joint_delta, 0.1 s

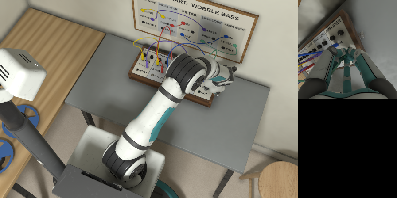R joints 21 47 98 -139 -28 -62, 647 -144 902, 31 21 -93, -94 -5 -32, 2, tips 0 -14 146, 7 -5 146, 4 4 145, -5 5 146, -12 -3 146. Torso joints 767. Base. Camera -238 -257 2347, 43 22 -88, 41 -91 -3

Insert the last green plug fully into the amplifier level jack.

R498519496520515480548t500536467i456518444m473465447r528462443l547513446 T499 B500500500
